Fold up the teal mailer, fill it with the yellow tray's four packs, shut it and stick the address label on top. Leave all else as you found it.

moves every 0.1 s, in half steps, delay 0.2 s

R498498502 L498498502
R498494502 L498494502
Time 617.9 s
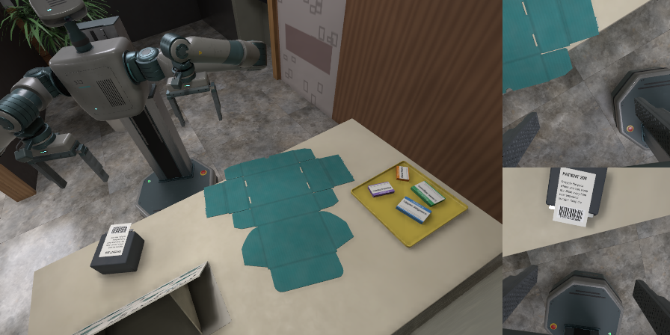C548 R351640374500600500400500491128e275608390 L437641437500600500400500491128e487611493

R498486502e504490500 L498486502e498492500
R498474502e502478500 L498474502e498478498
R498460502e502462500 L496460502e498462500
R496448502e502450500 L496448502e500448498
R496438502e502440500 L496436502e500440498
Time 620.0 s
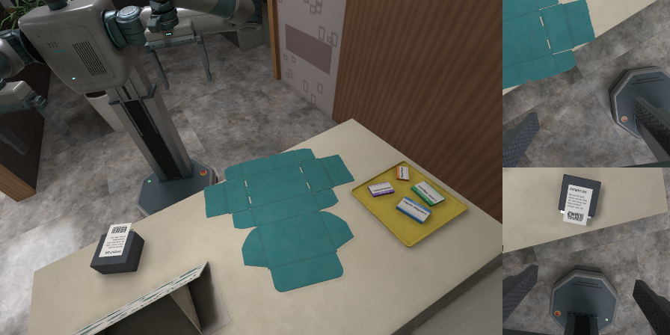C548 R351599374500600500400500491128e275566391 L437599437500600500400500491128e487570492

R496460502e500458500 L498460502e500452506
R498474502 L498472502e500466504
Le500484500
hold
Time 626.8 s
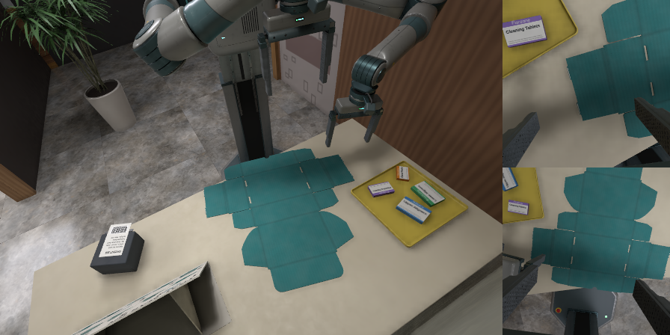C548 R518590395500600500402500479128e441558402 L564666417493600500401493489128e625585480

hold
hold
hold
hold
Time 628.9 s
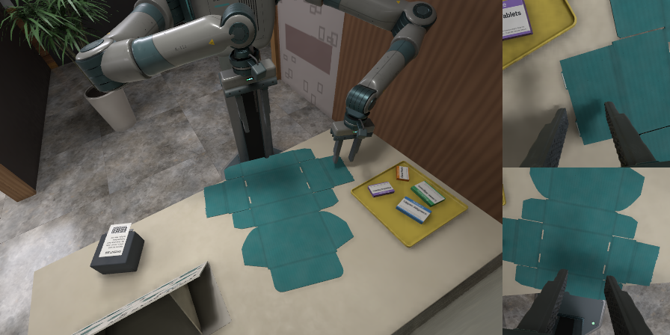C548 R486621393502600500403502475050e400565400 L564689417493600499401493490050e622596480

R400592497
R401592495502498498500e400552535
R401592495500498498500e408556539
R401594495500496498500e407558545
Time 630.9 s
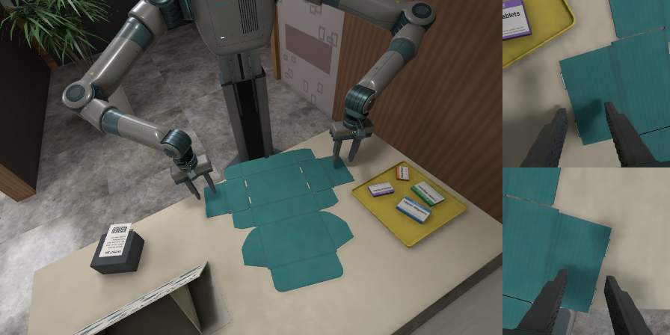C548 R434689390507600502405507470050e356598425 L564689417493600499401493490050e621596479

hold
R500496502 L502500502
hold
hold
L500498502
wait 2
R500528502 L500528500
R502554500 L500554500
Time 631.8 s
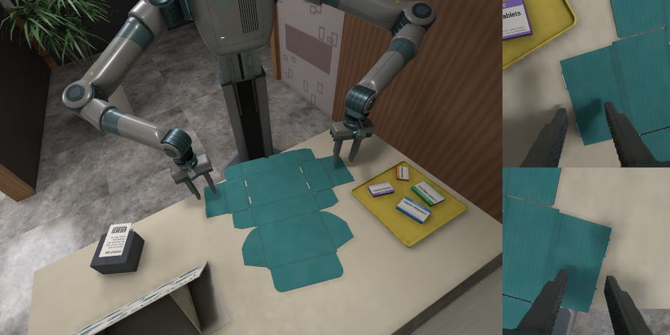C548 R434689390507600502405507470050e356598424 L564689417493600500401493490050e621596480

R502566502 L498566500
R504552500 L498552500
R500528502 L500530500498500500500
R500512502
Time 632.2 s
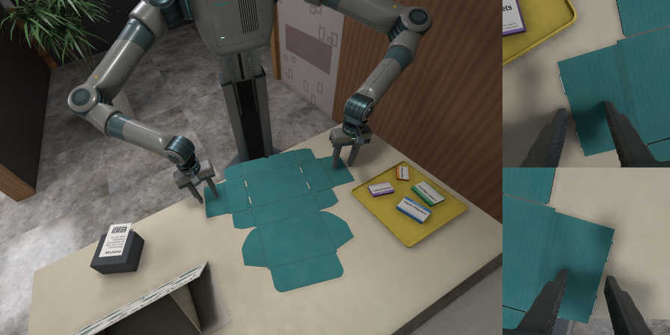C548 R435698390507600502405507470050e358603425 L564698417493600500401493490050e619600479

hold
hold
R502504504 L496506502
R504502504 L494504502
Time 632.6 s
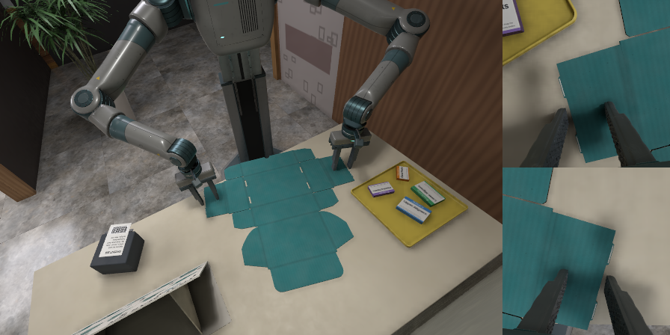C548 R435699389506600501405506469050e359603425 L564698417494600499401494490050e619601479

R508502505 L490502501
R512500505 L488502501
R515500507 L486500499
R512498505 L486498501
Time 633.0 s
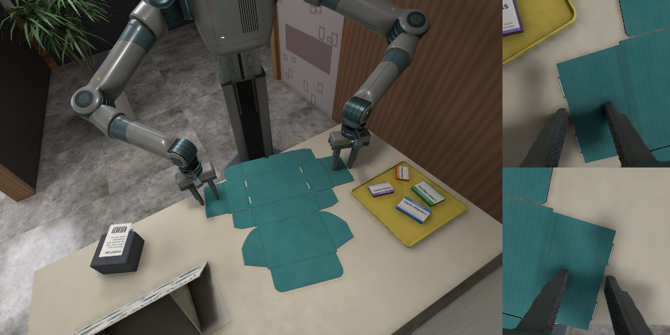C548 R435699389505600502405506470050e359603425 L564698417495600499401494490051e618601478

R508494505498500496500 L486494501496500502500
R506488504492500495500 L490490501490502503500
R506484504483498493500 L490484501482502499500
R508478505475500492500 L490480501474500498500e518494527
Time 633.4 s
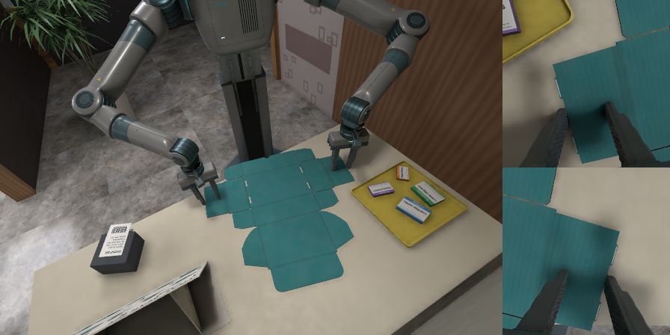C548 R436699390506600501405506470051e360604424 L563698416495600499401495489051e618601478

R510476503475510490500 L488476499474490498500e516496525
R514474501481522489500 L486474495478478502500e511498519
R516474499489530491500 L485472493486470505500
R516472497495532490500e498496500 L487470491493468509500
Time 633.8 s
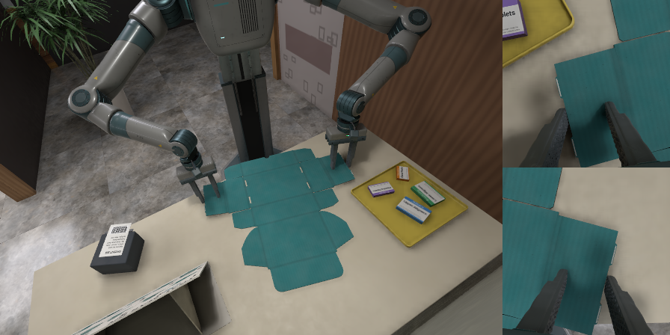C548 R436695390509599488404505472051e355603427 L562696416497599486401496487051e621600482

R518468499499524492500 L483468493497478508500
R520462503 L479464493498488506500
R526458506502502496500 L472460496498498504500
R533456510502496498500 L466458494500502502500
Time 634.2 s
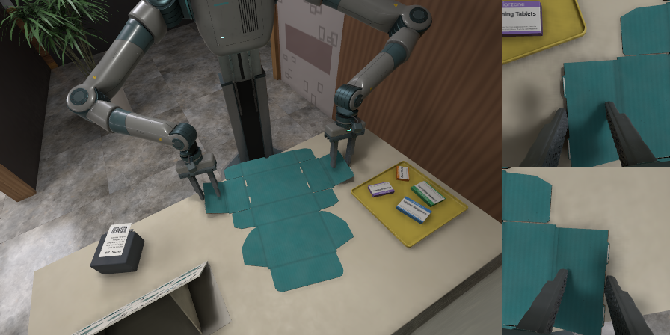C548 R438690389509598484401507488051e354602428 L561690415498598481405492471051e622600484

R541458513504494500500 L455456493502506502500
R549460515508494499500 L447460492506506504500
R559468518512492501500 L437468490510508505500
R569474517514490501500 L427474489514510505500
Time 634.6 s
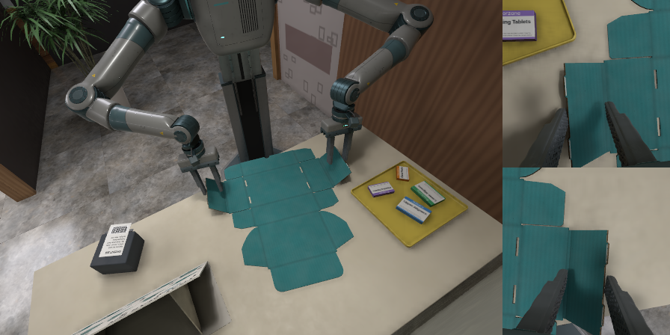C548 R442684390509598485401507486050e356601426 L557684414498598482404493473051e621598481

R580486520516488501500 L419486486517512507500
R586498522518488499500 L413498486517512509500e445508430
R586512522518492495500 L413514484515508511500
R580526520516496493500e565524479 L419526486511504513500
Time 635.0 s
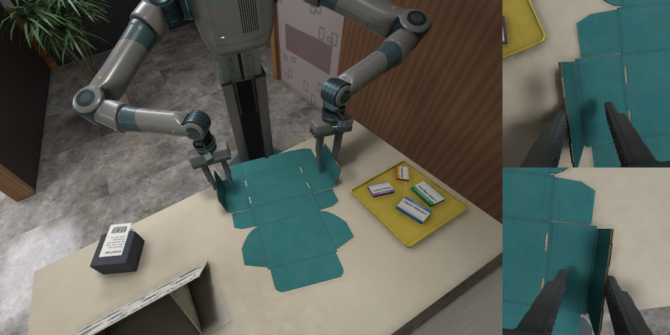C548 R454681393509599494402507481050e365601420 L545681412495599491403493477050e615598472

R567538517511498489500e547528491 L431538489505502514500
R553546514505498488500 L445546492501500514500
R541550511503500488500 L458550495497500512500
R531550510 L470550496
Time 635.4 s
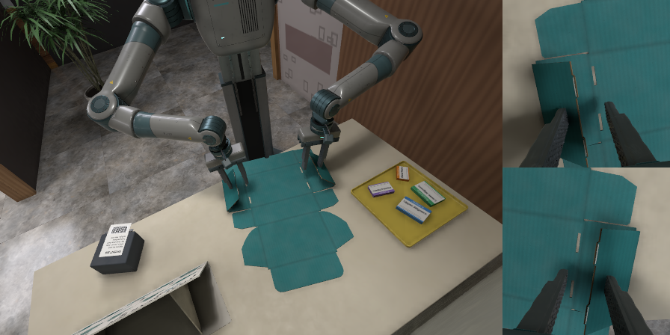C548 R466686396512599503403513479050e376604416 L532686409488599497403487480050e607602464

R519544507 L480544497
R510534503500500496500 L488534499
R504522504 L494520500500500502500
R500504502 L500504502
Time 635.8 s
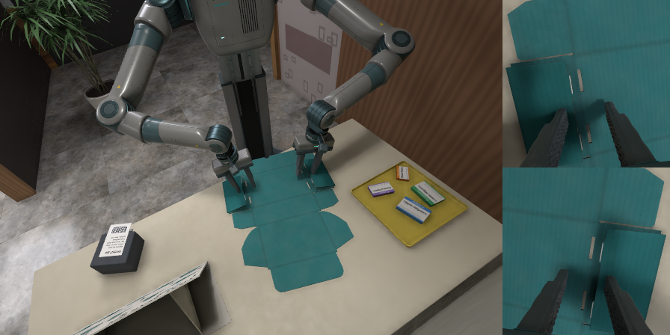C548 R471694397516599504404517480050e380611417 L527694409484599496404483480050e603608463

R486468499498500504500 L512468505500500498500
R468434494499500508500 L531436508502500494500
R439420488497500512500 L561420514501500488500
R413430482497500516500 L586430520503500484500e545440515
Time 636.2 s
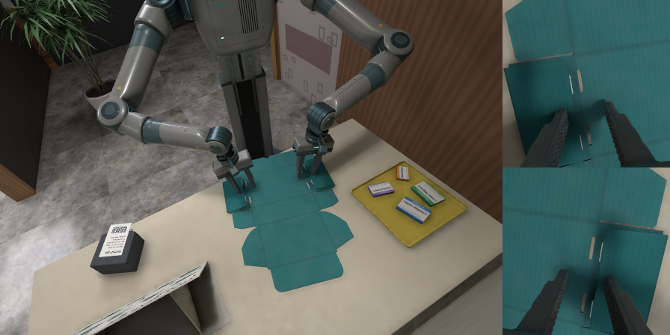C548 R471693397516599503404517479050e379611417 L528693409484599497403483480050e603609464

R398468481495500520500 L602468525505500480500
R396510481496500524500e468476504 L602510525506500475500
R423554485e485504509 L576554519
R455578491499500512500e505522508 L545578511503500488500
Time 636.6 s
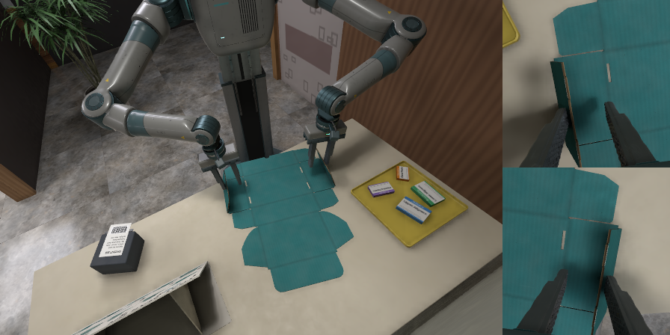C548 R457683394507600501402507479050e372603417 L542683412493600498402493479050e610600466

R480566497 L521566507
L506536504500500498500
R498510502
hold
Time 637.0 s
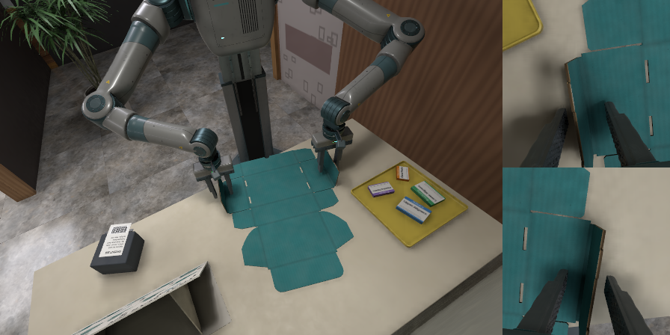C548 R449695392500600501402500479050e371605418 L550695413500600500402500479050e610603468

hold
hold
R500498500500500500460 L500498500500500500460
R500498502500500500460 L500498500500500500460
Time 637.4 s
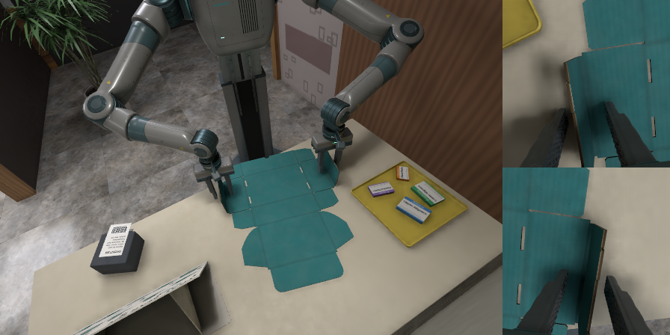C548 R449695392500600500402500479050e371605418 L550695414500600500402500479050e610603468

R500498502500500500462 L498498502500500500460
L498498502500500500486
hold
L500498502
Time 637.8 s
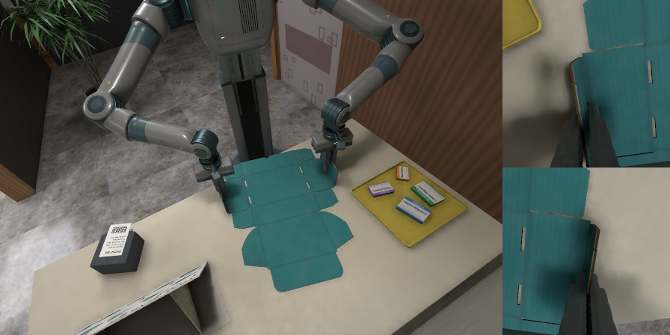C548 R449695392500600500402500479002e371605418 L550695413500600500402500479002e610603468

R500494502 L498494502
R502484502 L498486500
R504474502498500502500 L494474500500500498500
R510464503498500504500 L490464499502500494500
R514458505497500508500 L484456499501500490500
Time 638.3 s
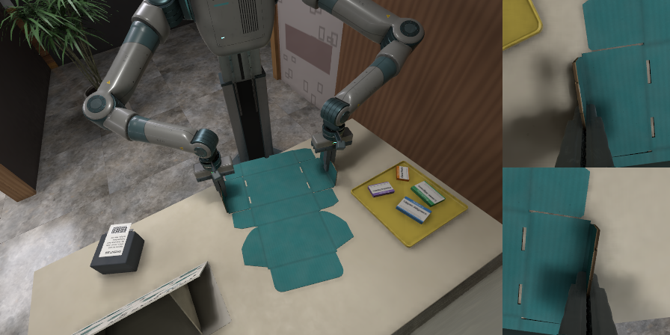C548 R449694392500600500402500479002e371605418 L550694413500600500402500479002e610603468

R523450506497500512500 L476450498503500488500
R533444510497500512500 L466444494503500488500
R541440511497500514500 L457442493503502488500
R549440513497500512500 L449442492503502488500
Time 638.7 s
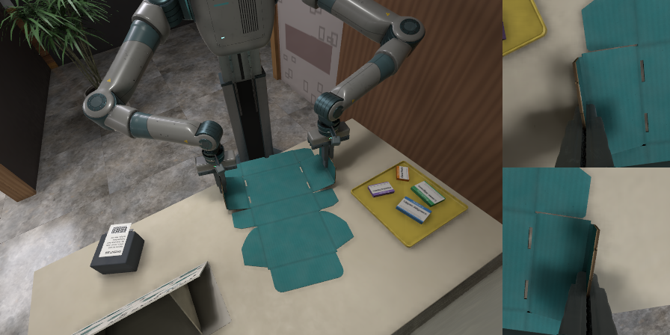C548 R451687392493600499402493479002e374603416 L548687413507600501403507479002e609600465

R557446514497500508500 L441446490501502492500
R563454516 L435454489e452484449
R565464515500500498500 L433464489e457486457
R557474514 L443474492498500504500
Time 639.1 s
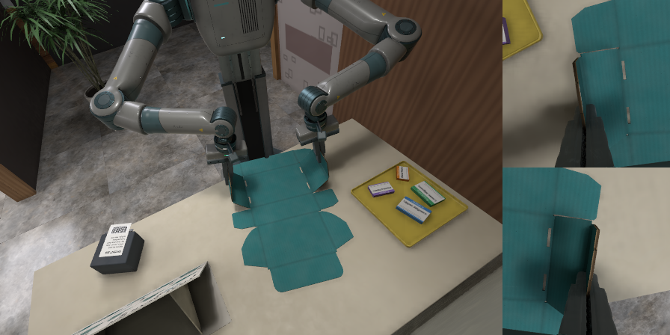C548 R458678394485599497403484480002e384599411 L541678411515599503403515480002e602597456

L464486495
R517492507500500496500 L482492499
hold
hold
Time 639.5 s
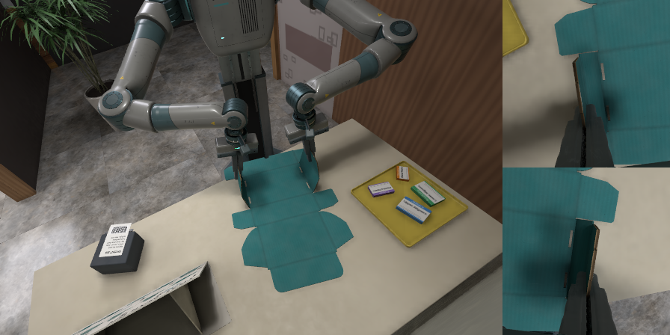C548 R466674396485599497403485479002e392599408 L532674410514599503403514479002e596595450

L498498502
R500498502500500500540 L498498502500500500540
R500498502500500500540 L500498502500500500540
R500498502500500500540 L500498502500500500540
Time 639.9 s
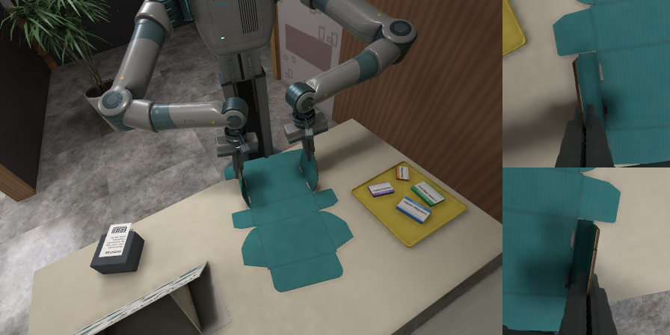C548 R467674396486599497403486480002e392599408 L532674410514599503403514479002e596595450

R500498502500500500540 L500498502500500500540
R498498502500500500540 L500498502500500500540
R498500502500500500540 L498498502500500500540
R498500502500500500540 L500498502500500500537
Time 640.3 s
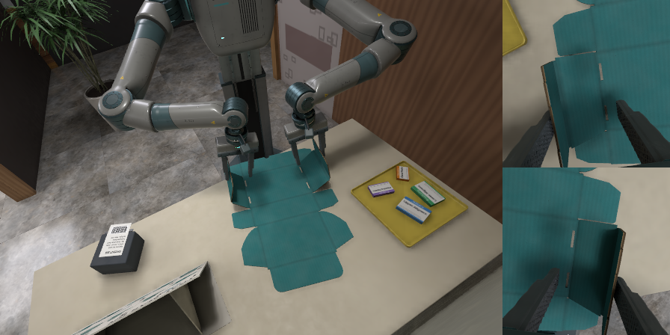C548 R467674396486599497403486479082e392599408 L532674410514599503403514479091e596595450

R500498502500500500516
hold
R500498502
R500498494500500498500 L502498496500500502500
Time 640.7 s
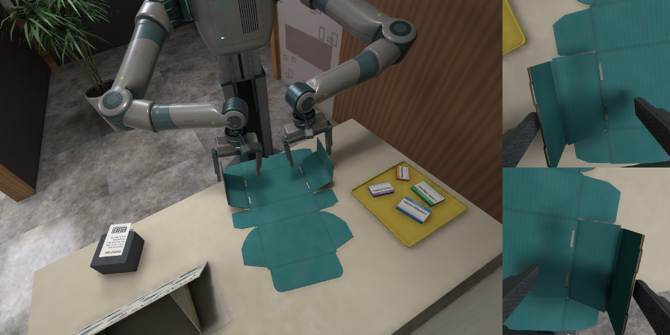C548 R467674396486599498403486479128e392599408 L532674410514599503403514479128e595595450

R505498460500500494500e500488496 L509498461498500506500
R512494419501500488500 L520496420497500512500
R518492386503500484500 L530494388495500514500
R519496376505500482500 L533496377495502516500
R518512384503496482500 L532512387495504518500
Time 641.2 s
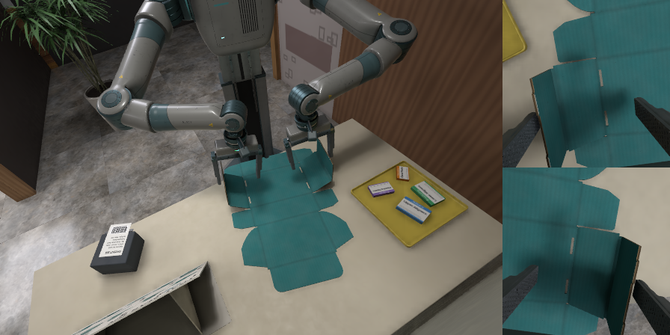C548 R468674388490599498403490479128e392597407 L534674402510600502403510479128e595594450

R513534403503492480500 L528534408495508518500
R506568441503486482500 L518566445495514518500
R500588476503482484500 L511588479495518516500e491546513
R498574500501484488500 L504574500495516512500
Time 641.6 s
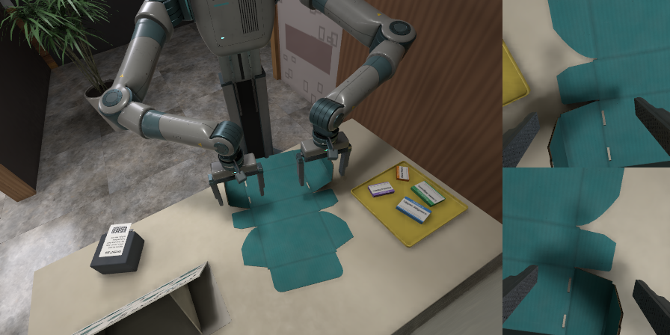C548 R470676371499600501403499478128e395597407 L538676385501600501402501481128e593595448

hold
hold
L498500504
hold
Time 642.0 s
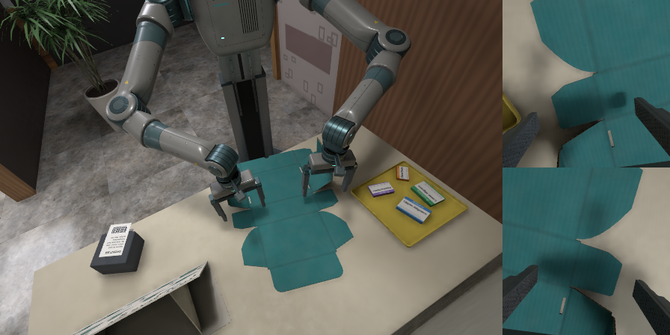C548 R471688368507600503405507469128e394604409 L540688382493600500401493490128e593601451

R500500502
hold
R498502502498500500460 L502500502500500500460
R486514499498500500460 L512514505500500500460
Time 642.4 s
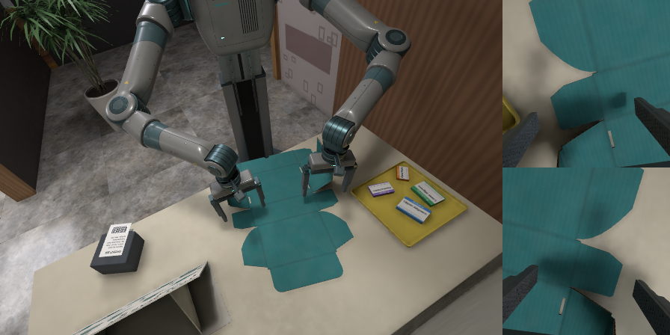C548 R471688368507600503405508469128e394604409 L540688382493600499401492490128e593601451

R472530494500500500460e494508504 L526528506500500498460
R459542491500500500462 L539542507500500498462
R457544489 L541544507
R470542494 L530542504
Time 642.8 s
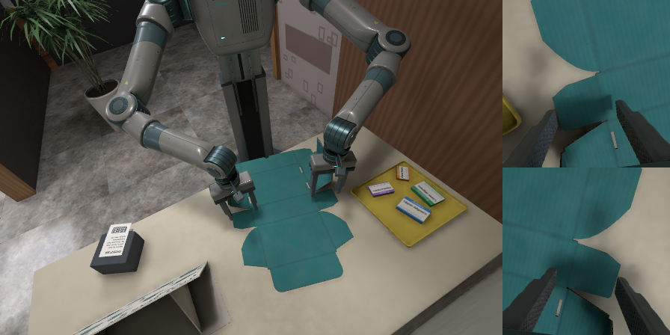C548 R469690367507600502405507469079e393605410 L541690383493600499401493490079e594602452

R484536497 L512536503500500500500
R498524502 L500524502
R504512504 L494512500
R506504504 L492504501
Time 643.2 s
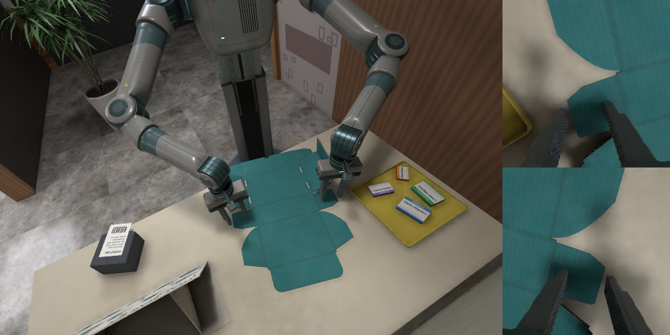C548 R463698366507600502405507469050e392608412 L547698383493600500401493490051e594606454

R510502503 L488504499
R512502505 L486502499
R514498505 L486500499
R510496505496500496500 L486496499496500502500
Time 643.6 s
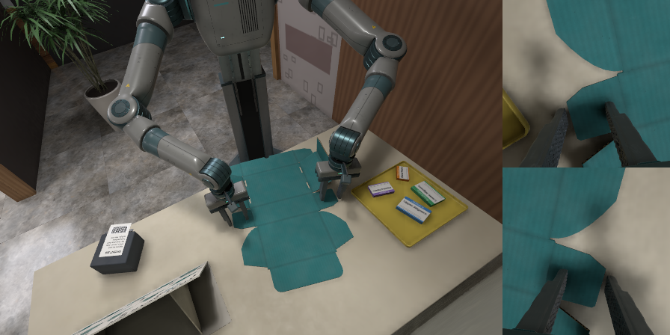C548 R464699366506600502405506469051e392608412 L547698383494600499401494490051e593606453

R508492503492500497500 L488492501490500503500
R506486504481500493500 L490486501480502499500
R508480503475502492500 L490482501474500498500
R510476505475510490500 L488476499474490500500e528496522
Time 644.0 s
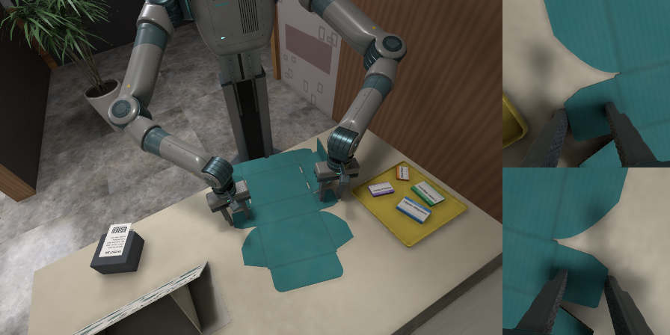C548 R465699366506600500405506469051e392608412 L546698383495600498401495489051e593606453

R514474501481522489500 L486476497480478501500
R516474499491530491500 L486474495486470505500
R516474497497532490500 L487474493492468507500
R516472499499524492500 L486472495496478506500
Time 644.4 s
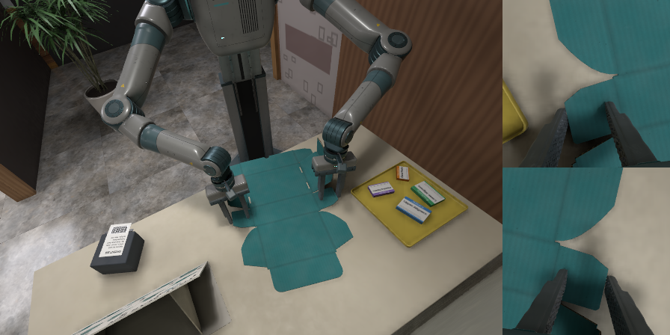C548 R465696366509599487404505474051e386608414 L545695382497599484401495485051e598605457

R518466505e505488492 L482468495
R525462508500502496500 L474464496
R531460510500496498500 L468462496500502504500
R539462511504494500500 L460462495504506504500
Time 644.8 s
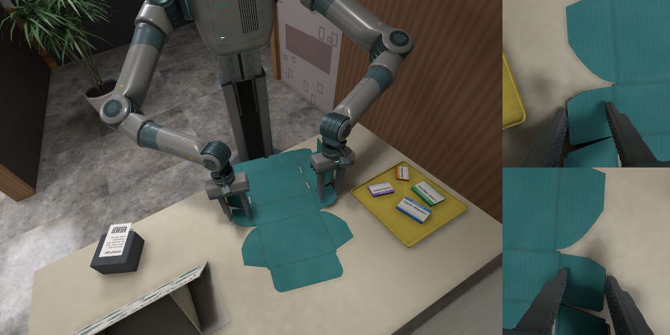C548 R467691365509598483401508489051e385606413 L544690381499598481405493471051e599604457

R547466513508494499500 L449466494508508505500
R557472516516492499500 L441470492513508507500
R563476518520490499500 L433476491517510509500
R572488519522488492500 L427488489515512515500e447496460
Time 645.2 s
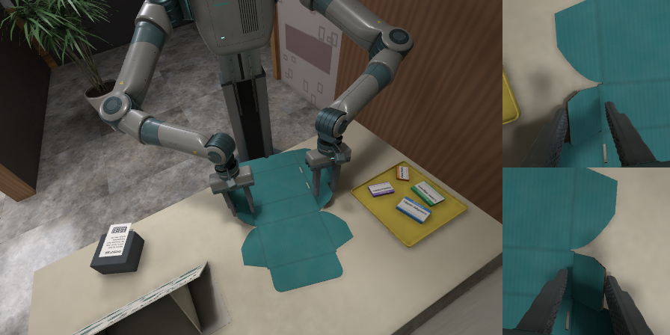C548 R472685366509598485401507486051e389605411 L539685380497599483404493473051e597603454

R574502521519488487500 L423502489513512519500
R572516519517492481500 L427516489508508526500
R565526517516494475500 L433526491504504530500
R553536514512498473500 L447536492500502530500
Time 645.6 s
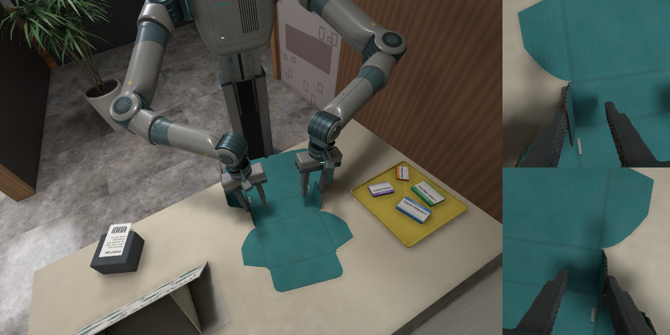C548 R484683369514599499403514480050e400605409 L526683378488599494403487479051e587603447

R541540511508500471500 L459540493496500530500
R529544508506500474500 L470544496494500526500
R519542507504500478500 L480542497494500523500
R510530503503500486500 L488530499
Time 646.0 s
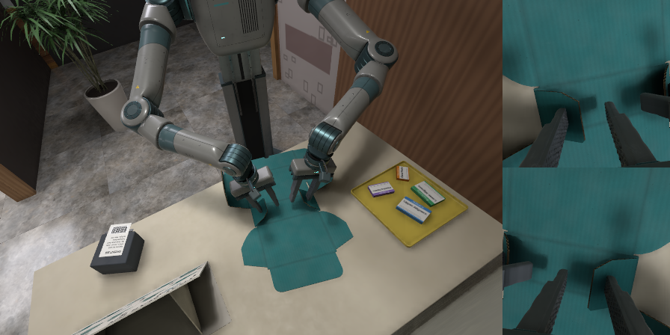C548 R493689371527596506406527480050e402610411 L518688376473596495406473480051e585608448

R502508504 L498508502
R482464497498500504500e487474487 L519464507500500494500
R460424495495500514500 L539424511503500486500
R440388496494500523500 L556388520504500478500e543422485
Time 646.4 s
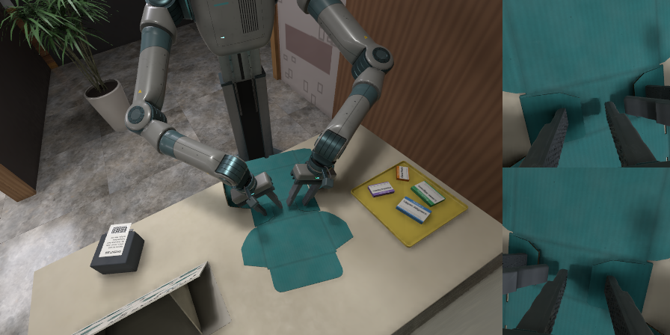C548 R495694372536593508409537481050e401615414 L515693376464593492409463481050e585613452

R431376511494500526500 L559376536506500474500
R427390539494498526500 L551390565506502474500
R427412569496496524500 L539412594506504475500
R433444599497494520500 L520444619505506482500
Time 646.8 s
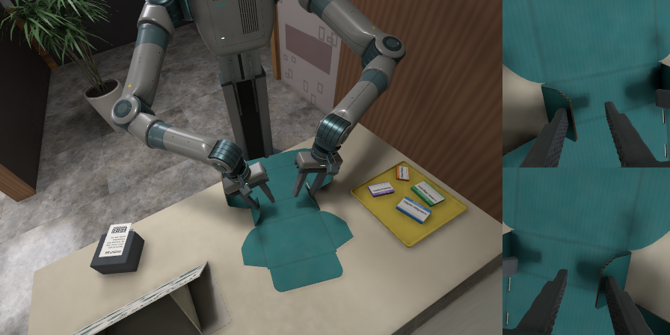C548 R486677372525597505405526480050e393602409 L524677379475597494405475480051e594600451

R438470619499494514500 L507470634505506486500
R441488630499494512500e441496518 L500488642503508490500e547494541
R443496636501492510500 L496496647503508492500
R445496636501492508500 L494496647503508492500
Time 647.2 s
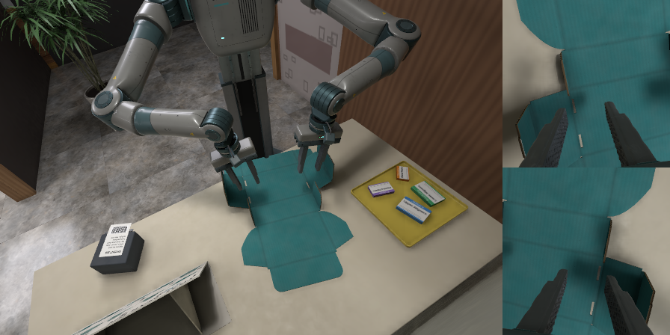C548 R475668387515599502404515477050e382599411 L528668398486599496403485483051e603596457

R445500636501492508500 L494498647503508492500
R443506632501492508500 L496504645504508494500
R441518624501492508500 L502518638504508494500
R441548596500494506500 L514548613
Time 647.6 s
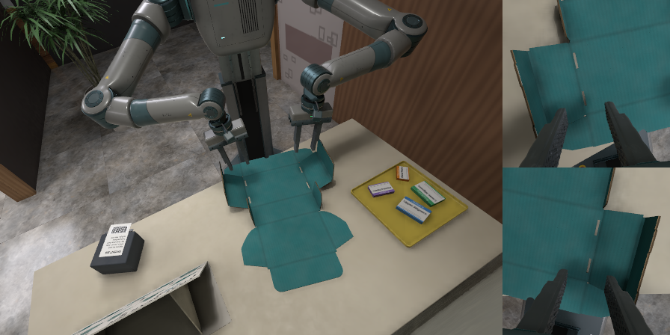C548 R467667406511599502404511473050e375600414 L527667419490599497402489486051e608597462

R442578562e455532539 L528578582504504496500e524534550
R444602528 L540602549e522538555
R450606508 L542608527e517534549
R464578499 L533580514
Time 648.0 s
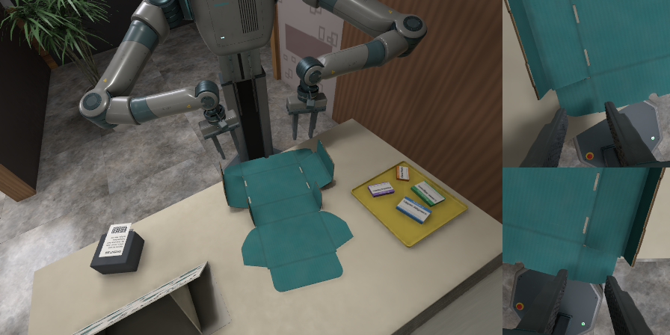C548 R456676424507600502405507470050e366606421 L530676439493600499401493490051e613603472

R482542499
L506510504
hold
hold
